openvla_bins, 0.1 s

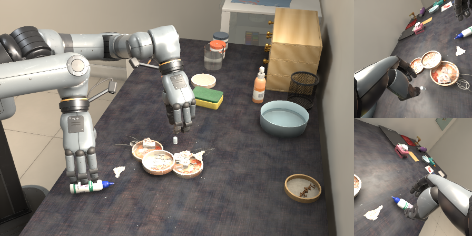R -200 117 915, 1 82 57, 17 56 -81, 43, tips 17 17 123, 26 77 125, 6 77 124, -15 77 121. L -3 16 1060, 0 82 57, -44 -51 74, 27, tips 17 -25 123, 25 -68 125, 6 -68 124, -13 -40 67. Camera 1437, 0 -82 -57

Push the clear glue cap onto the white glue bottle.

127 132 131 128 128 128 115 128 128 128 128 128 128 128 128 128 128 128 128 128 132 131 128 128 128 71 128 128 128 128 128 128 128 128 128 128 128 128
